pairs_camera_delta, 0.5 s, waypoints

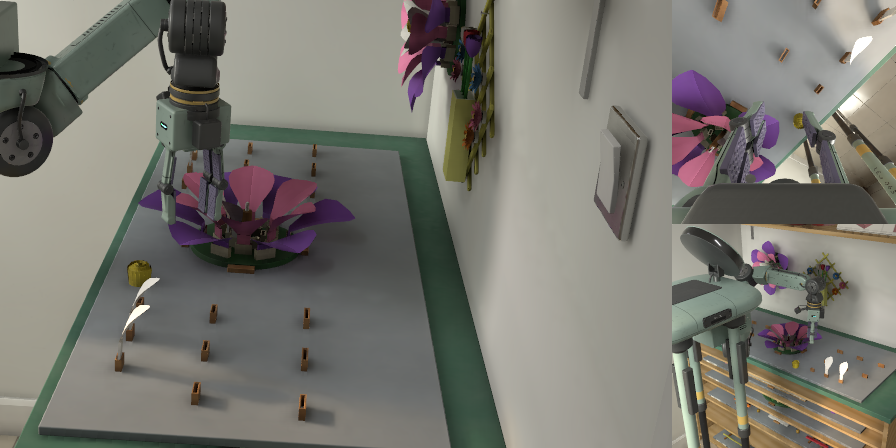R -196 -24 1430, -10 90 42, -82 17 -55, 48. Base. Camera 695, 8 -92 -39

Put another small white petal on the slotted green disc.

position x=-34 y=+60 z=-96 rotation rx=+3.7 ry=-46.7 rz=-18.8 | base forward=+0 left=+0 turn_left=+0.0
